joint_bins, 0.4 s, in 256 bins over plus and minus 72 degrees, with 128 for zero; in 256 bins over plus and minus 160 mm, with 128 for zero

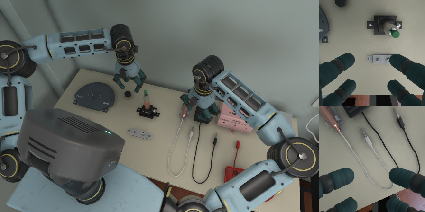R joints 108 50 -92 108 -75 98 -1, 439 -183 216, 0 0 -100, -50 -87 0, 33, tips 19 -24 110, 19 24 109, -19 23 109, -19 -24 109. L joints 127 26 -113 92 -58 84 -33, 472 91 240, 1 0 -100, 0 -100 0, 39, tips 18 28 131, 19 -28 131, -19 -28 131, -19 28 131. Torso joints 619. Base. Camera -12 -194 901, 53 19 -83, 31 -95 -2

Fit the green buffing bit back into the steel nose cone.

130 128 125 128 129 127 127 74 128 128 128 128 128 128 128 128 128 128 128 128 137 148 127 141 128 136 124 90 128 128 128 128 128 128 128 128 128 128 128 128 128 128 128 128
